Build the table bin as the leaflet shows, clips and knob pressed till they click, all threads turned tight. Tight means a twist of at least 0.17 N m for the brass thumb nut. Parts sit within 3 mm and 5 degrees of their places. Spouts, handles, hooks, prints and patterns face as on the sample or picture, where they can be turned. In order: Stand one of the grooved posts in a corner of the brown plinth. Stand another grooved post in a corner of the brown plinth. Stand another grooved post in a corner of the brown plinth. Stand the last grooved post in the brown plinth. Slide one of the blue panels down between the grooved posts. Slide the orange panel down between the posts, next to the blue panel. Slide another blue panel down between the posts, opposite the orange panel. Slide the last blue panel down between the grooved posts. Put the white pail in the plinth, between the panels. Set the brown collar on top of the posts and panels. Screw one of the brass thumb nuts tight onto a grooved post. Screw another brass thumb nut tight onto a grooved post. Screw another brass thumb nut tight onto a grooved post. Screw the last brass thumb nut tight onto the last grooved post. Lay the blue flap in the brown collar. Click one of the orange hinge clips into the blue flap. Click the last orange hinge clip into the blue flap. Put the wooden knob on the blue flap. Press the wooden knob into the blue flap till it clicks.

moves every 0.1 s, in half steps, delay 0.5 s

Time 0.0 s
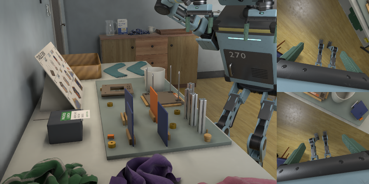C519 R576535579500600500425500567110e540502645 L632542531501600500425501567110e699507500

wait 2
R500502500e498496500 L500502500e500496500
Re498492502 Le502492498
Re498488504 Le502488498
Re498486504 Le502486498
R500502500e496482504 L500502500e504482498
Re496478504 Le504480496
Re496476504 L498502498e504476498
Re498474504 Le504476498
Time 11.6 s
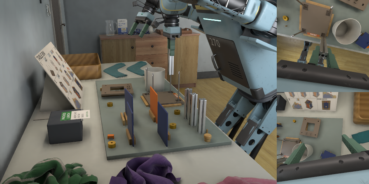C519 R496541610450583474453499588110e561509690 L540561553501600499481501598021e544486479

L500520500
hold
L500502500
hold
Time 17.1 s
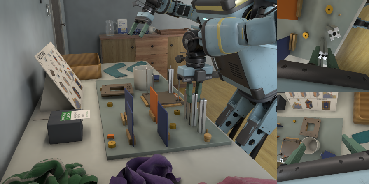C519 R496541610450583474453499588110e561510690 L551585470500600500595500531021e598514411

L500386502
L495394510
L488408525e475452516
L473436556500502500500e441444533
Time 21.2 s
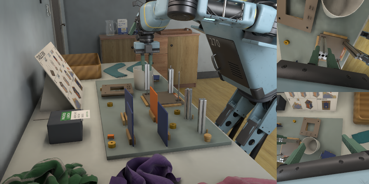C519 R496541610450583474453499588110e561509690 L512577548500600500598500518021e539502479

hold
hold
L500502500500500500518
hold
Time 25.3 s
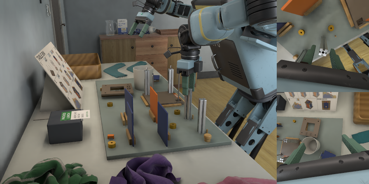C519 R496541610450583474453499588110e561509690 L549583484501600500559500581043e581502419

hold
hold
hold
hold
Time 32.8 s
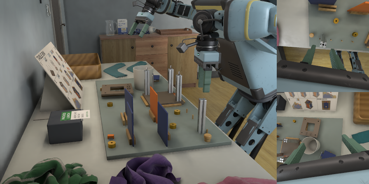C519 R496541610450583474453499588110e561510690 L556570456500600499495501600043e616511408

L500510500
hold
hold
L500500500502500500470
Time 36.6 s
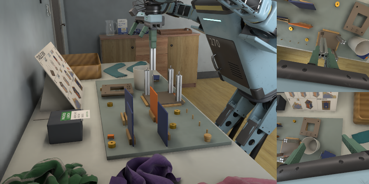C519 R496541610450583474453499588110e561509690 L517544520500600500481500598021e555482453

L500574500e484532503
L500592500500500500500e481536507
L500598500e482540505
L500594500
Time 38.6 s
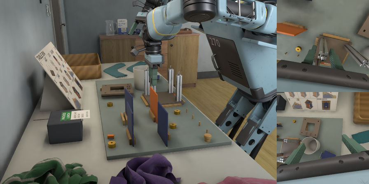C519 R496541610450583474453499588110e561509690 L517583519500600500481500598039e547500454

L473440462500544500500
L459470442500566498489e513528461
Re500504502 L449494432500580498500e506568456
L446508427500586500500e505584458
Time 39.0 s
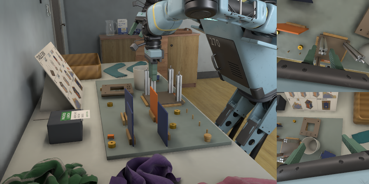C519 R496541610450583474453499588110e561509690 L517575519500600500481500598039e548498453

L448512426500586502500
L450516428498584502500
L449518432498584500500
L451516432500584500500
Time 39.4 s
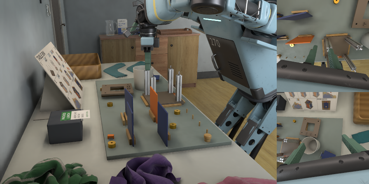C519 R496541610450583474453499588110e561509690 L511564510501600500518500598028e553495448

L460512447500566502500
L475508466500544502500e500504498
L487504485500522500500e500498500
L496502496500508500500e500498500
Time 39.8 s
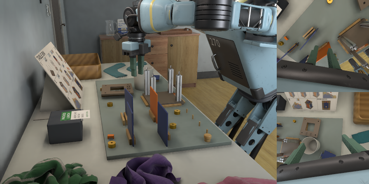C519 R496541610450583474453499588110e561509690 L500567494501600500573500568028e554508441

hold
L500500500
hold
L500510500
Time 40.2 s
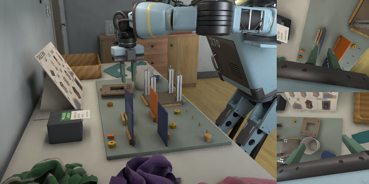C519 R496541610450583474453499588110e561510690 L492570484501600500595499532028e555511439

L500524500
L500542500
L500556500498498502500
L500560500
L500554502
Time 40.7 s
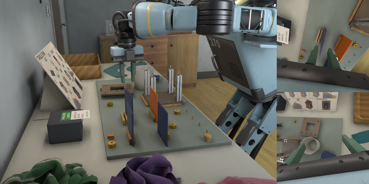C519 R496541610450583474453499588110e561510690 L492570483501600500595499530028e555511439

L498538500
L500520500e498504504
L500508500
hold
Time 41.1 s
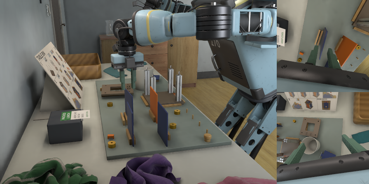C519 R496541610450583474453499588110e561510690 L492578483500600499595500531028e555515439

hold
L500498500500500500472
hold
L500500500
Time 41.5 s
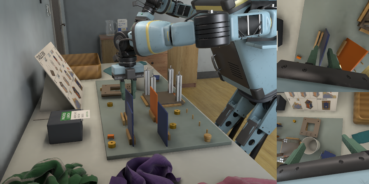C519 R496541610450583474453499588110e561509690 L492587483500600499595500531028e554519440

hold
hold
hold
L500484500
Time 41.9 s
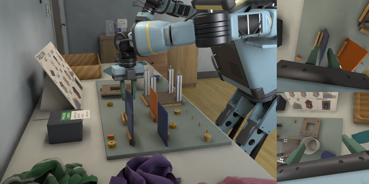C519 R496541610450583474453499588110e561509690 L492587483500600499595500531024e554519440

L502464502
L507432513500490500500
L514410525500476500500e500450504
L524398548500460500500
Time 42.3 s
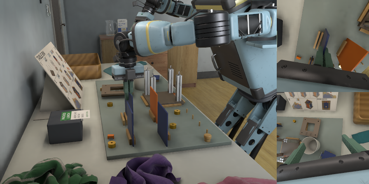C519 R496541610450583474453499588110e561509690 L492587483500600499595500531003e554519440

L537400567500446500500
L544408580500440500500
L545414586500438500500
L548430596502436498500e484448543
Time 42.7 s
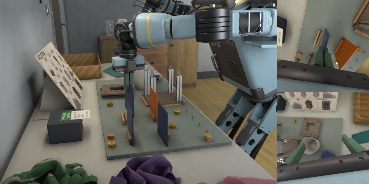C519 R496541610450583474453499588110e561509690 L493576485500600499593500536003e554515440

L554446603502436500500e484452551
L557464609500436500500e481460559
L559480613502438498500e478466568
L559488615502438500500e480466577
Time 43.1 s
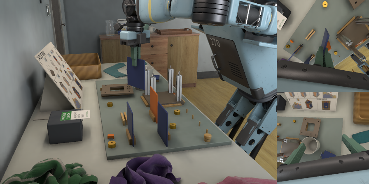C519 R496541610450583474453499588110e561509690 L501555500499600498572502570003e553504443

L559496611502438500500e484468579
L552504597502446500500
L542504578502458500500
L526510548500472500500
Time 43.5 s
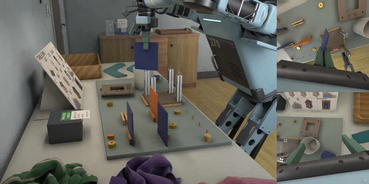C519 R496541610450583474453499588110e561510690 L512545523500600498531502595003e549493454

L510512521500486500500
L502508506
hold
L500500500
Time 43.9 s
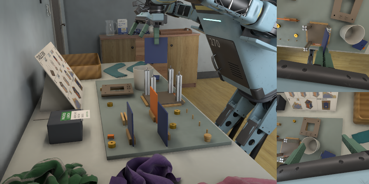C519 R496541610450583474453499588110e561510690 L523544546500600499490501600003e545487471

hold
L500502500
L500514500
L500528500502500498500
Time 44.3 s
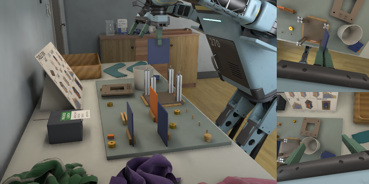C519 R496541610450583474453499588110e561510690 L526546551500600499481501598003e544486476

L500534500
L500534498
L500532498
L500534500
L500552500e492522505
L500576500e489530507
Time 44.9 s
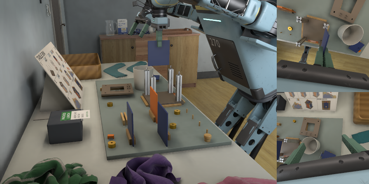C519 R496541610450583474453499588110e561510690 L526549551500600499481501598003e544488476

L500590500
L500592500
L500570500
L500548500
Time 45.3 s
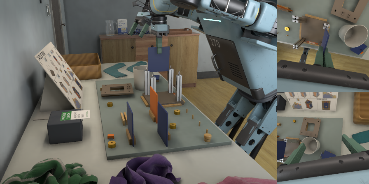C519 R496541610450583474453499588110e561510690 L526557550500600500481500598003e542492476

L500530500
L500520500
L500510500
hold
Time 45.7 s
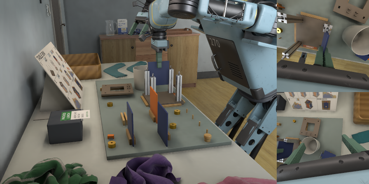C519 R496541610450583474453499588110e561509690 L526575551501600500481500598003e539501477

hold
L500504500500500500523
hold
hold
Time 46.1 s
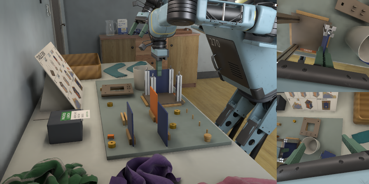C519 R496541610450583474453499588110e561509690 L526583551501600500481500598003e538505478

hold
L500490500
L500476500
L500448500e506468497
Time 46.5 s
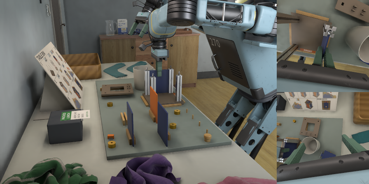C519 R496541610450583474453499588110e561509690 L526583551501600500481500598014e538506478

L500418500e510452495
L497412484500512500500e514452477
L494430455500532500500e518470451
L486458423500552500500e522486426
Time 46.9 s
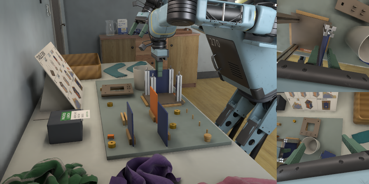C519 R496541610450583474453499588110e561509690 L526582551501600500481500598026e538505478

L481484394500572500500
L478496378500584500500
L478502376500586500500
L480502380498584500500
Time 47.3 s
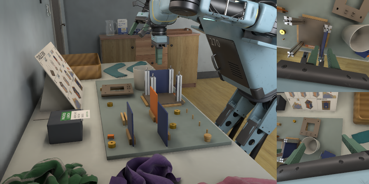C519 R496541610450583474453499588110e561509690 L526566548500600500488500599026e541497475

L480508382498582500500e547540416
L479514386498582500500
L481526392500580500500
L484532406500572500500
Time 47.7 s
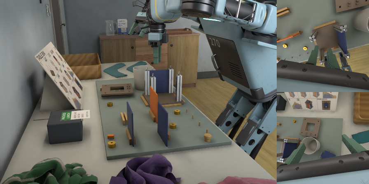C519 R496541610450583474453499588110e561509690 L522562525500600501541499591026e547498456

L489528433498552500500
L493518461498530502500
L497508486500514502500
L498502498500504500500
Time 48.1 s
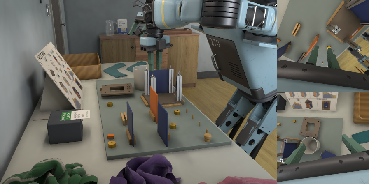C519 R496541610450583474453499588110e561510690 L518564500501600500586499551026e558506437

hold
L500500500
L500504500
L500516500
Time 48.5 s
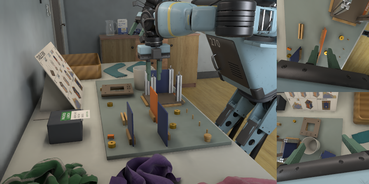C519 R496541610450583474453499588110e561509690 L516570487501600500598499520026e566511428

L500530502
L500548502e498514500
L500558502498500502500
L500558500
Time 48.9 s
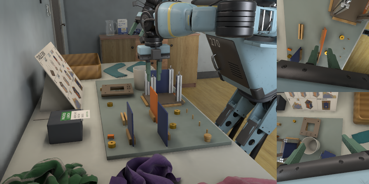C519 R496541610450583474453499588110e561509690 L516570487501600500598499519026e566511428

L500548500500500500500
L500530500
L500514500
hold
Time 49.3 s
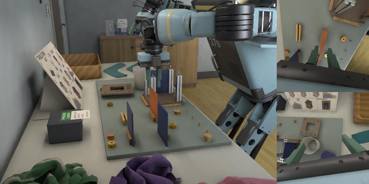C519 R496541610450583474453499588110e561510690 L516578487501600500598499519026e565513428

hold
L500500500500500500474
hold
hold
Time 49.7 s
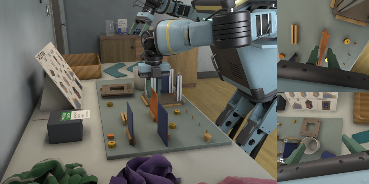C519 R496541610450583474453499588110e561510690 L516586487501600499598500519026e565518429

hold
hold
hold
L500486500
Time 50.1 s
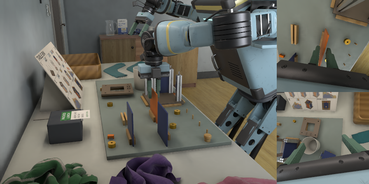C519 R496541610450583474453499588110e561510690 L516587487500600499598500519012e565518429

L500470500
L502442506
L507418515e498458506
L516402529e495448510
L525398542e493448513
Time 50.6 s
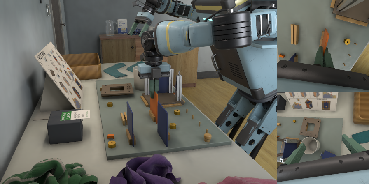C519 R496541610450583474453499588110e561510690 L516587487501600499598500519003e565518429

L528398548e488448521
L530400555e484448529
L535416567e481450539
L543438582
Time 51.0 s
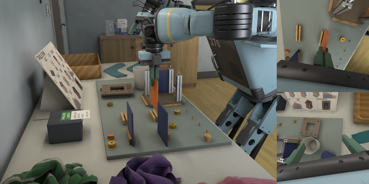C519 R496541610450583474453499588110e561509690 L517572489500600499598500519003e565513429

L550464594
L554488601
L556500603
L554500599e465472579
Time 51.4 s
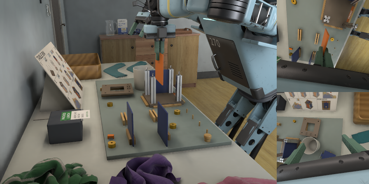C519 R496541610450583474453499588110e561509690 L523550500500600499598500519003e562501433

L545500584
L535504563
L521510538
L509512517
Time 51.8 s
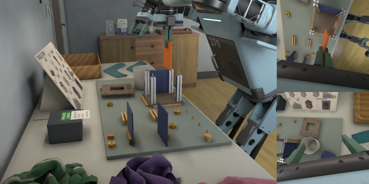C519 R496541610450583474453499588110e561509690 L534544521500600499598500519003e555494445

L502510504
hold
hold
hold
